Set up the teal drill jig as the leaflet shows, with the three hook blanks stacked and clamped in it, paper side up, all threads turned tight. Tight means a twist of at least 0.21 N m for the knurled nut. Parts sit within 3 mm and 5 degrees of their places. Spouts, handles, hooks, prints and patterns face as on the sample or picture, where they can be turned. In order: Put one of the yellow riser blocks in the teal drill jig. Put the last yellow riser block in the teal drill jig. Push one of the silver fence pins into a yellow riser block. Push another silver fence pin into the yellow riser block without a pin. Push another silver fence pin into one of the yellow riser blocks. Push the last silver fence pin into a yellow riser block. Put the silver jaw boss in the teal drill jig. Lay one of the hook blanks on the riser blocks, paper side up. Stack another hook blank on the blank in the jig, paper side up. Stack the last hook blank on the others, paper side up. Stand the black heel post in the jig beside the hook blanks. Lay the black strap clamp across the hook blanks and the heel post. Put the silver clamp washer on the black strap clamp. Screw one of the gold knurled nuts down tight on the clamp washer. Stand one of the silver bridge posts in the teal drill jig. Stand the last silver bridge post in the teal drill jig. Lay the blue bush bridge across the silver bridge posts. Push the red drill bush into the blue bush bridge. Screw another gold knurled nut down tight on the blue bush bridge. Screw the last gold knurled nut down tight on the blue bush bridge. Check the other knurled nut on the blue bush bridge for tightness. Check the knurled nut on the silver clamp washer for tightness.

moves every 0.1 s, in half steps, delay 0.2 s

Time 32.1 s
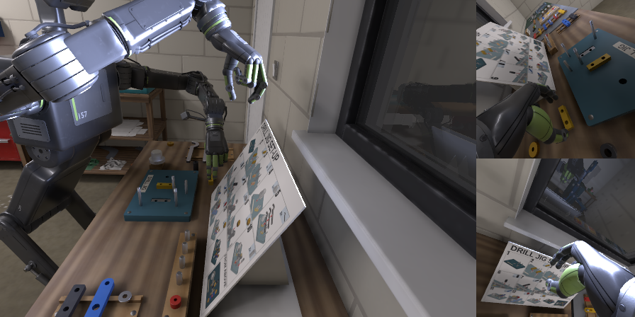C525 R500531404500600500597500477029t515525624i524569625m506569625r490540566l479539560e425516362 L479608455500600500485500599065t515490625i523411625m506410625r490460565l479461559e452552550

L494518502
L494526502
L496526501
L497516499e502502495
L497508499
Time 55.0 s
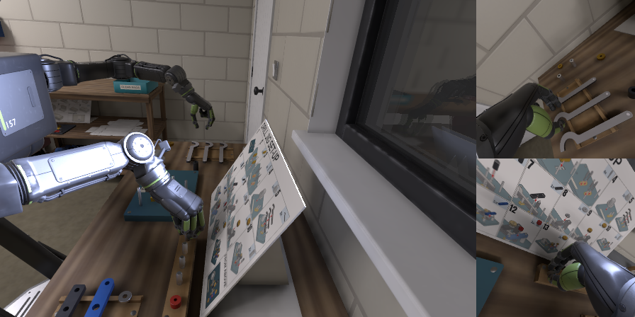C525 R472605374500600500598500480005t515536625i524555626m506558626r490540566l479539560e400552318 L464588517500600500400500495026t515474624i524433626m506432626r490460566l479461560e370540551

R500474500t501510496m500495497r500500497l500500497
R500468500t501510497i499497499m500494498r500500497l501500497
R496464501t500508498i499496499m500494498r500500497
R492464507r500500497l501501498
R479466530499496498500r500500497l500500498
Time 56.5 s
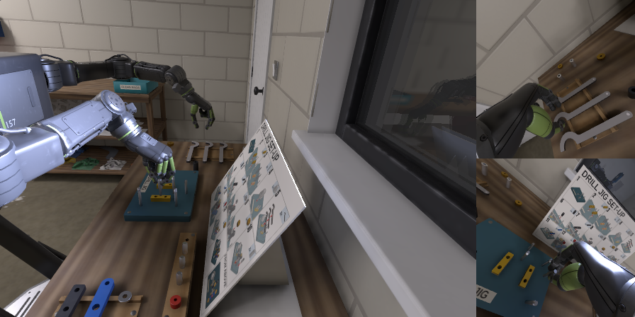C525 R446592413501600500600499503003t515538625i524554626m506557626r490541557l478541551e412548336 L464588517500600500400500495026t515474624i524433626m506432626r490460566l479461560e370540551

R476508578
R483508556
R488506538
R494504519
R496502508
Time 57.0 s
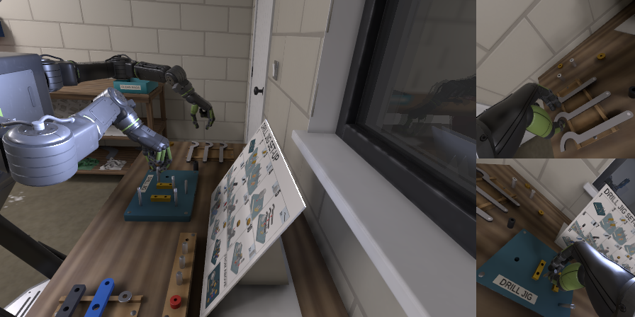C525 R440595431500600499600500506003t515538624i524554626m506557626r490542557l478542551e417550352 L464589517500600500400500495026t515474624i524433626m506432626r490460566l479461560e370540551

hold
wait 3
R499498496
hold
Rt499508497r500501500
hold
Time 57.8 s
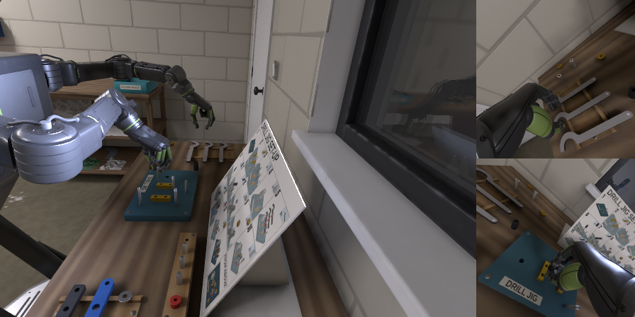C525 R440595433500600500600500506003t515538624i524554626m506557626r490542557l478542551e418550355 L464589517500600500400500495026t515474624i524433626m506432626r490460566l479461560e370540551

hold
hold
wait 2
R500500500501500497500
R501502502
R501504502502500495500
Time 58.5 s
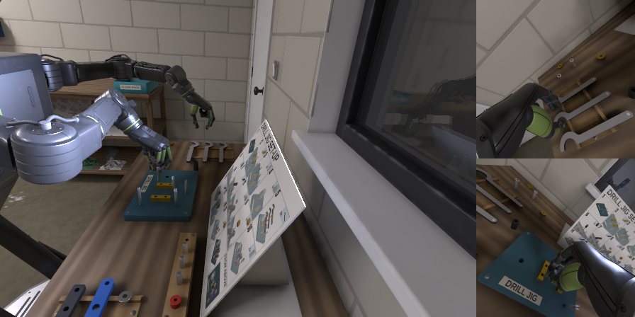C525 R440596433500600500600500506003t515538624i524554626m506557626r490542557l478542551e418550355 L464589517500600500400500495026t515474624i524433626m506432626r490460566l479461560e370540551

R500504500502502495500
R497506499
R497506499501500497500
R497504499
R497504497
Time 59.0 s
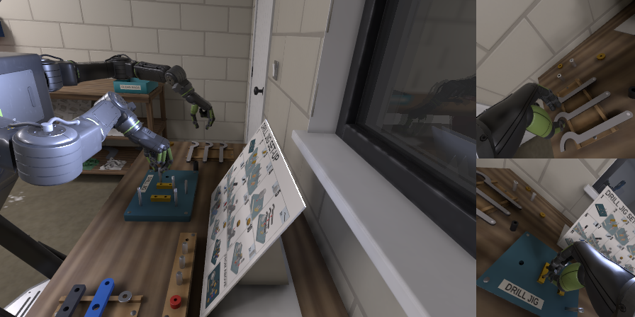C525 R441597434504600501600496505003t515538624i524554626m506557626r490542557l478542551e418551355 L464589517500600500400500495026t515474624i524433626m506432626r490460566l479461560e370540551

R497504499
R499504498
R499504498
hold
hold
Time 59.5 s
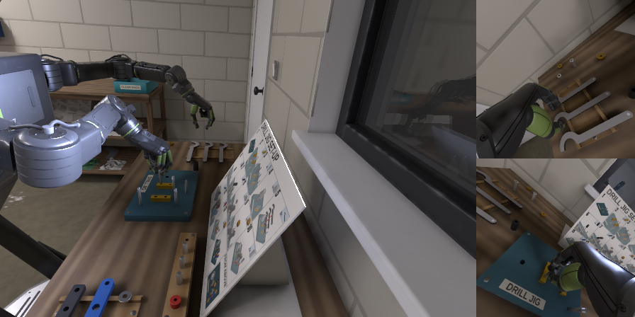C525 R441599434505600501600495505003t515538624i524554626m506557626r490542557l478542551e418553355 L464589517500600500400500495026t515474624i524433626m506432626r490460566l479461560e370540551

R497498497
Rt498508498
hold
hold
R499504498
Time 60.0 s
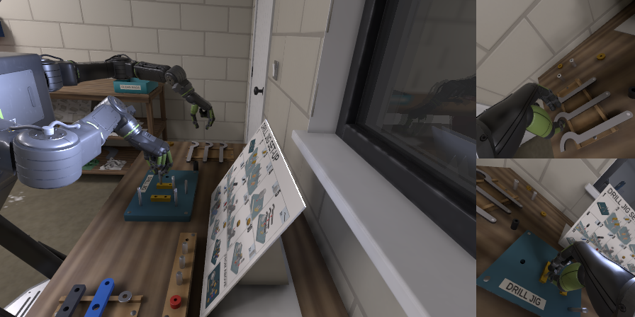C525 R441599434505600501600495505003t515538624i524554626m506557626r490542557l478542551e418553355 L464589517500600500400500495026t515474624i524433626m506432626r490460566l479461560e370540551

R499510498
R497514499
R497514499
R497512499
hold
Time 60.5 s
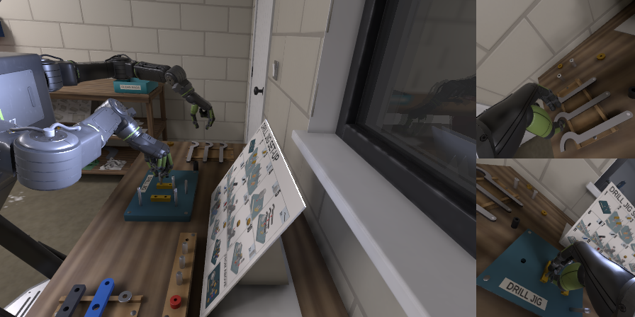C525 R441602434504600501600496505003t514538625i524554626m506557626r490542557l478542551e417554355 L464589517500600500400500495026t515474624i524433626m506432626r490460566l479461560e370540551

Rt500509497i500498499m500494497
R499502496t500510497m500493497r500501499
Rt501511496i499497499
Rm500492497
R497502499t500508497i499498499m500494497
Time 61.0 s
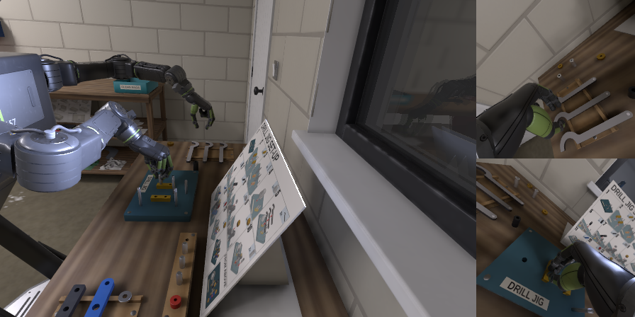C525 R441603434505600501600495505002t514538625i524553625m506557625r490543557l478542551e417555355 L464588517500600500400500495026t515474624i524433626m506432626r490460566l479461560e371540551

R497500499t500503499i500499499m500498499
R497498499t500499500i500501500m500501500
Rt500497500i500503500m500503500
Rt500495500i500505500m500505500
R497490499t500493500i500509500m500507500r500498503l500499504
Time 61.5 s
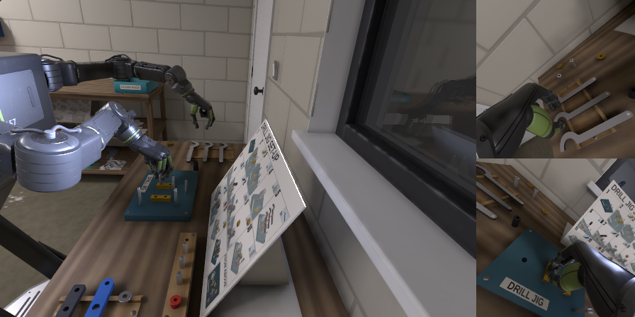C525 R441603434505600501600495505005t514537624i524555625m506558626r490543556l478542551e417555355 L464589517500600500400500495026t515474624i524433626m506432626r490460566l479461560e371540551

R497482497t501496500i500507500m500504500r500499503l500499503
R501474497i500503500m501500500r500498506l501498506
R506472498m500498500r500499504l500499503
R515480501499500504500l500500503
R523492500499500509500m500499500r500500502l500500502
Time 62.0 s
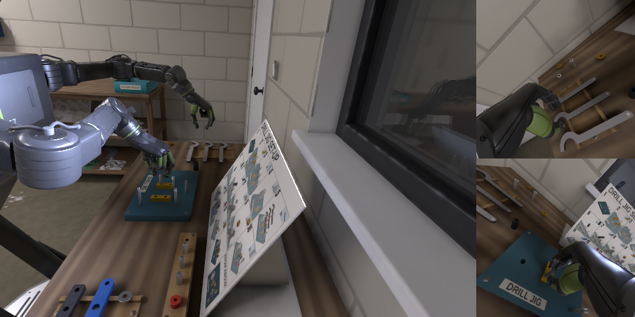C525 R441599434505600501600495505017t515531624i524563625m506563626r490541562l478539556e418552355 L464588517500600500400500495026t515474624i524433626m506432626r490460566l479461560e370540551

R519502500r500500502
R508510499499500503500r500500502
R499514496r500500502l501500501
R494512496
R494516496
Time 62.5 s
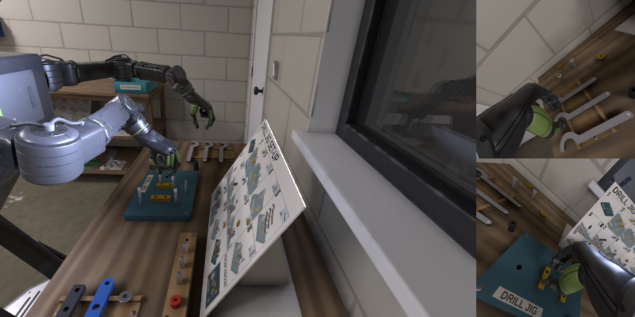C525 R445599435500600500600500505017t515531624i524562625m506562626r490541565l478539558e418551356 L464589517500600500400500495026t515474624i524433626m506432626r490460566l479461560e370540551

R497518497
R499518496r500499501
R499516496e497518497
R496516495
R498516494t501499501
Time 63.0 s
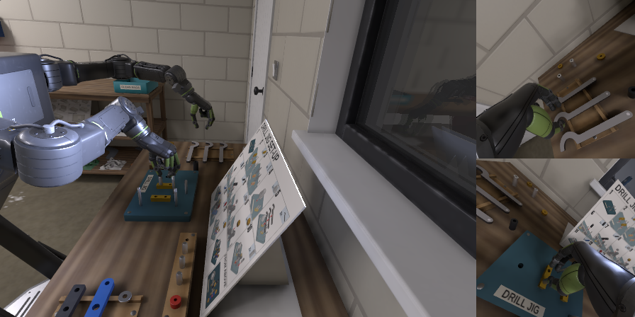C525 R445601435500600501600500506016t514532624i524562625m506562626r490540566l479539559e418553356 L464588517500600500400500495026t515474624i524433626m506432626r490460566l479461560e371540551

hold
hold
hold
R498508494t502495501i500503500m500503500
R498496494
R502472493t501494501i500502500
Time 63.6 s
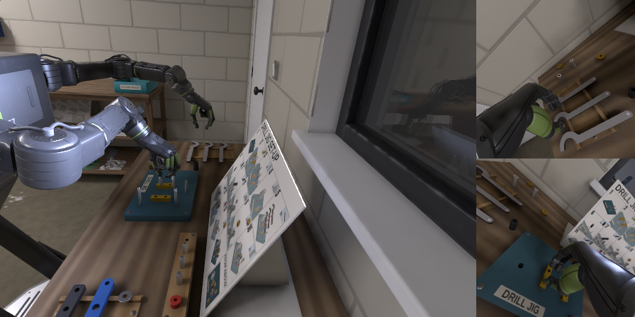C525 R445601435500600500600500505016t514532624i524563625m506563626r490540566l479539559e418554356 L464588517500600500400500495026t515474624i524433626m506432626r490460566l479461560e371540551

R509444489501502497500t500497500
R526438464501508497500t499501500
R542446437499512498500
R549464414500514500500
R549480403500514500500
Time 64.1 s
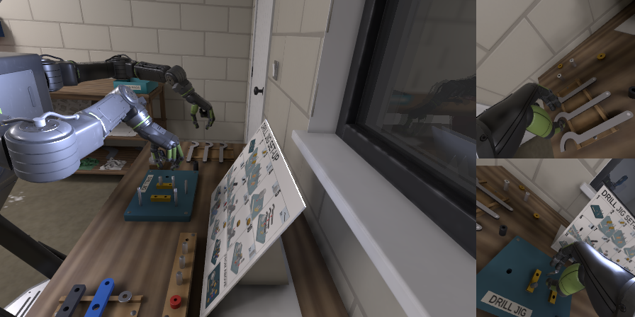C525 R450590427500600500600500500023t515528625i524565625m506565626r490540566l479539559e417547350 L464588517500600500400500495026t515474624i524433626m506432626r490460566l479461560e370540551

R546492398500514500500
R539496396500514500500
R534502395500512500500
R532506396500510500500
R532510394500510500500
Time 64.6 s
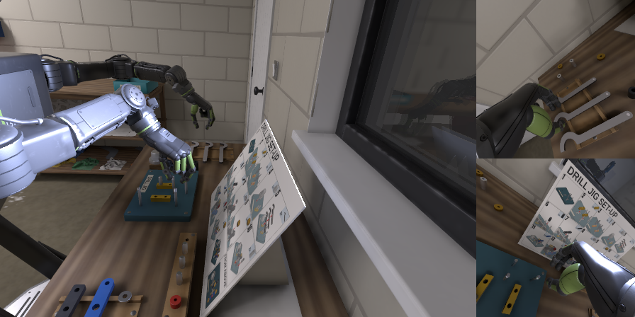C525 R461587403500600500599500489022t515528625i524565625m506565626r490540566l479539559e412545335 L464588517500600500400500495026t515474624i524433626m506432626r490460566l479461560e370540551

R530512397500510500500
R528518395499508498500
R525522401499506498500
R518526418
R514528440500502500500
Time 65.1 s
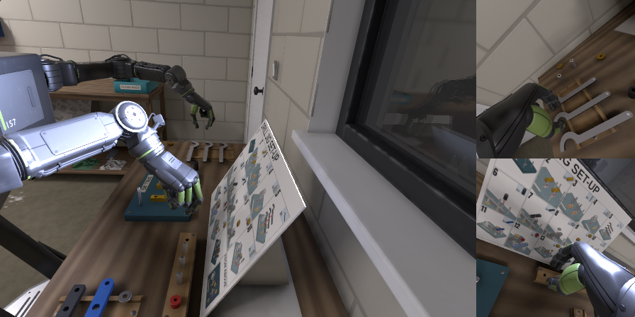C525 R470591375500600500598500481022t515528625i524565625m506565626r490540566l479539559e401546319 L464588517500600500400500495026t515474624i524433626m506432626r490460566l479461560e370540551

R507522466
R502514487
hold
hold
hold
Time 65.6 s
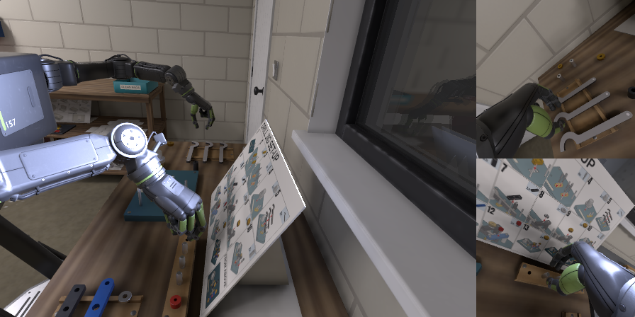C525 R473597364500600500598500479022t515528625i524565625m506565626r490540566l479539559e395548313 L464588517500600500400500495026t515474624i524433626m506432626r490460566l479461560e370540551

R497498499
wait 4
R498502501
R497508499
R497520499
R499528498
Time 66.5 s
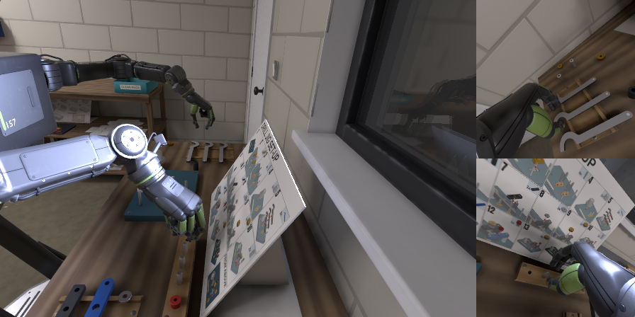C525 R473598364500600500598500479022t515528625i524565625m506565626r490540566l479539559e395548313 L464588517500600500400500495026t515474624i524433626m506432626r490460566l479461560e370540551

R499528498
R497524499
R496514501
R497508499
R497502499
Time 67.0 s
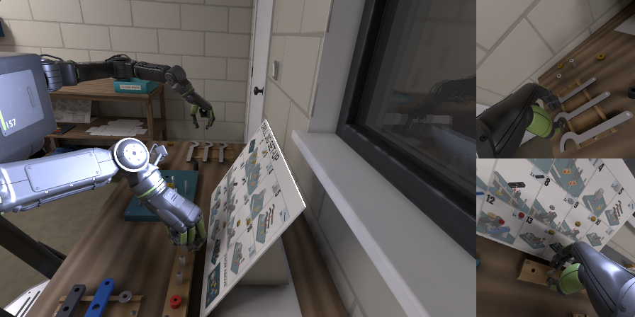C525 R473605364500600500598500479022t515528625i524565625m506565626r490540566l479539559e395551313 L464588517500600500400500495026t515474624i524433626m506432626r490460566l479461560e370540551

hold
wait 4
Rt500507499i500496500m500494499
hold
Ri500496500m500495500
Rt500504500i500496500m500496500
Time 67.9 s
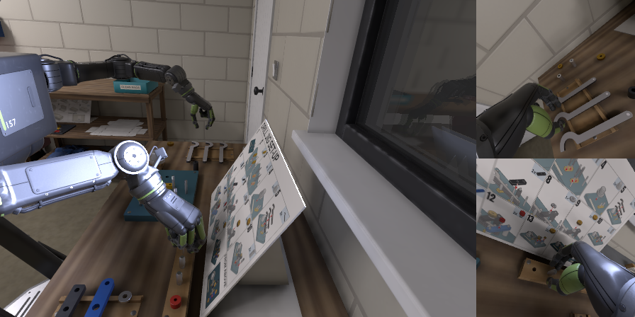C525 R473606364500600500598500479016t515532625i524563625m506562625r490540566l479539559e395551313 L464588517500600500400500495026t515474624i524433626m506432626r490460566l479461560e370540551

Ri500496500m500496500
Rt500503500i500495500m500495500
Rt500499500i500495500m500501500
Ri500495500m500501500
Rt500502499i500500499m500498499
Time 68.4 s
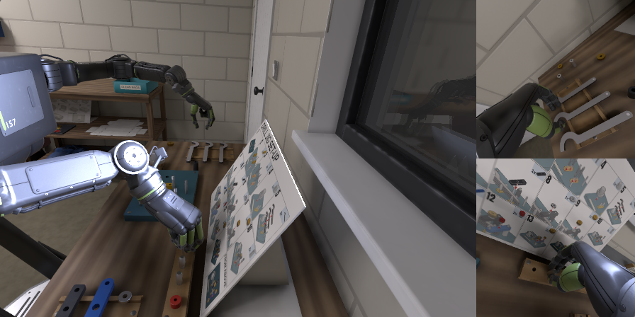C525 R473606364500600500598500479006t515536625i524557625m506557626r490540566l479539559e395551313 L464588517500600500400500495026t515474624i524433626m506432626r490460566l479461560e370540551

Rt500508498i499499499m500495499r500500499
Rt501509498r500500497l500500497
Ri499497499
R498494501t500508498m499495498r500500497
R498488501r500500497l501501498
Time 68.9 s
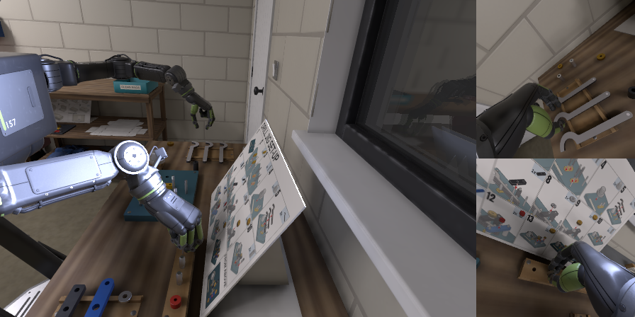C525 R473606364500600500598500479005t515537624i524556625m507557626r490540565l479540558e395551313 L464588517500600500400500495026t515474624i524433626m506432626r490460566l479461560e370540551

R500478500r500500497l501501498
R499472498
R497468499r500500497l500500498
R496468499m500495497l500500498
R491468511500502500500r500501497l500500498
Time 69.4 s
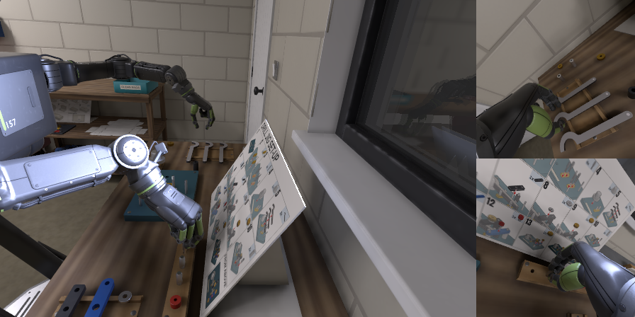C525 R473602364500600500598500479004t516538624i524555625m506557626r490540561l479540555e395550313 L464588517500600500400500495026t515474624i524433626m506432626r490460566l479461560e370540551

R479468532500504500500l500501498
R464472557500506500500
R454478575500510500500r500501499
R448484583500512500500
R447488586500514500500t499508497i499496499m500494498r499501499
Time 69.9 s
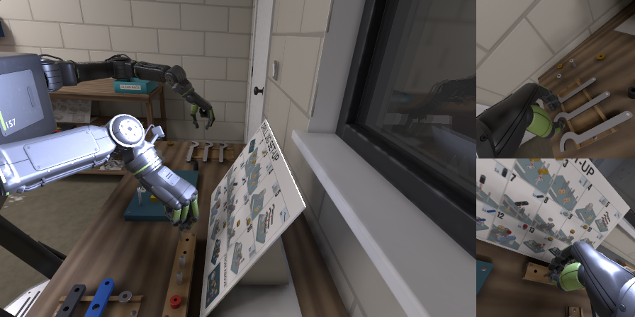C525 R467594373500600500597500476003t516538624i524555625m506557625r490541557l478541551e399548317 L464588517500600500400500495026t515474624i524433626m506432626r490460566l479461560e370540551

R445494586500516500500t499509497r499501499
R447496586500514500500t500510496m500493497r500502499
R447500588500514500500e546498579
R447502586501514502500e545472582
R449504579501512502500e538456582
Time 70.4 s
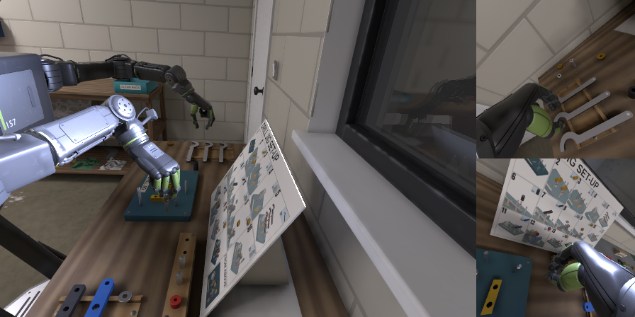C525 R455592394501600501593499464003t515538624i524555625m506557626r490542556l478542551e408549329 L464589517500600500400500495026t515474624i524433626m506432626r490460566l479461560e370540551

R455508566500510500500e530458574
R467510551500508500500e522466560
R477514531
R487510517e506474523
R493510504e503472514
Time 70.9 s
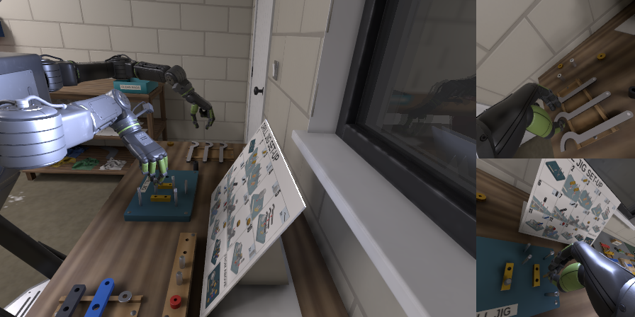C525 R443595414501600500589499455003t515538624i524555625m506556626r490543556l478542551e417540349 L464589517500600500400500495026t515474624i524433626m506432626r490460566l479461560e370540551

Re500480506
hold
R497498499
hold
hold
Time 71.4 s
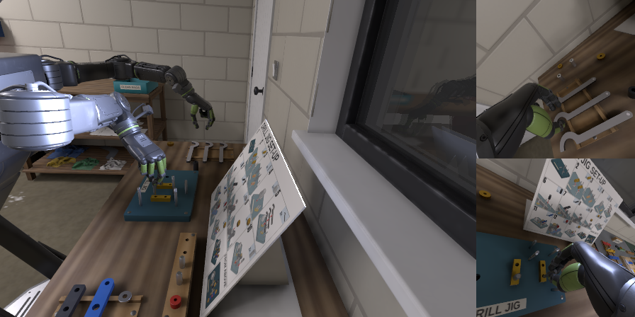C525 R441597417500600500589500454003t515538624i524555625m506556626r490543556l478542551e418535353 L464589517500600500400500495026t515474624i524433626m506432626r490460566l479461560e370541551

hold
Rt499509497r499500500
hold
hold
R497498497499500498500
R497500497499500496500
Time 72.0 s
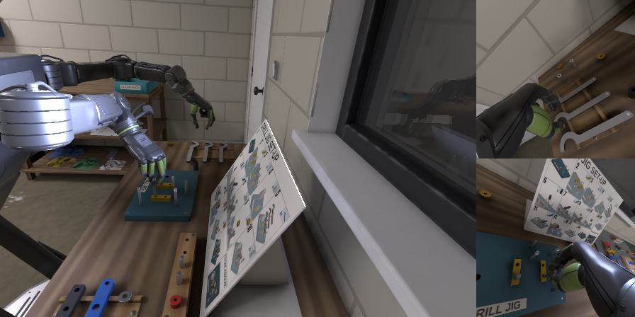C525 R442597417500600500589500454003t515538624i524555625m506556626r490543556l478542551e418535353 L464589517500600500400500495026t515474624i524433626m506432626r490460566l479461560e370540551

R497502497499500492500
R497502497499500490500
R497504497497500492500
R497506497
R499506496
